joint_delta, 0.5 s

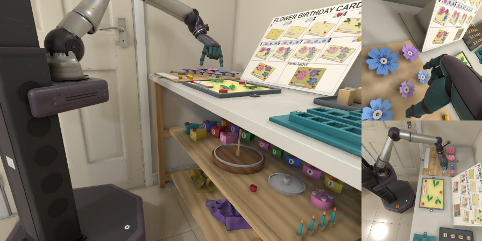R joints 5 44 -22 68 -22 62 83, 602 -284 851, 0 2 -100, -8 -100 -2, 65, tips 15 -8 124, 15 101 125, 7 44 74, -10 40 66, -21 39 59. Torso joints 505. Base. Camera -352 -697 901, 81 50 -31, 52 -85 0

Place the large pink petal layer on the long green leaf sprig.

R496545578405484435343501t500500500i500500500m500500499r500500500l500500500 B500500500
